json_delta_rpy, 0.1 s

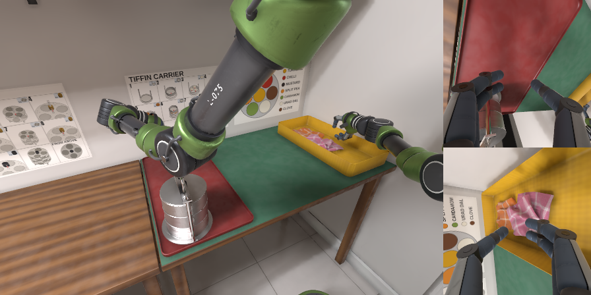R 516 -440 129, 69 -30 -66, -70 -4 -71, 28, tips 0 -23 145, 12 22 146, -12 22 146. L 630 331 173, 1 -37 -93, 34 -87 35, 45, tips 0 32 146, 12 -30 147, -12 -30 147. Base. Camera -85 400 570, 80 -33 -50, -40 -92 -4

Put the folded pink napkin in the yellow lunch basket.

{"right": {"position": {"x": 2.5, "y": -1.3, "z": 3.3}, "rotation": {"roll": -1.3, "pitch": 1.8, "yaw": 2.8}, "grip": 0.23}}
